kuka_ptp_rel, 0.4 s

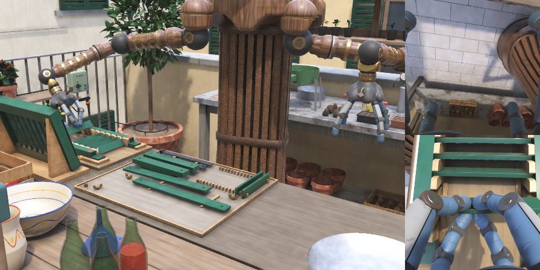R joints 102 84 -110 67 127 -88 17, 358 -760 95, 11 62 -78, 57 -68 -47, 12, tips 0 -17 177, 15 -1 178, -1 15 178, -15 1 177. L joints 105 81 -83 130 87 -101 154, 395 548 245, 0 0 -100, 63 -77 -1, 195, tips 0 110 179, 110 0 179, 0 -110 179, -110 0 179. Torso joints 400. Base. Camera 2086 582 728, -89 -35 -31, -37 93 1

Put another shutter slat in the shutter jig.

R: PTP_REL {A1 0.18, A2 -0.64, A3 0.09, A4 0.96, A5 -0.63, A6 1.22, A7 0.28}
R: GRIP(0.1)
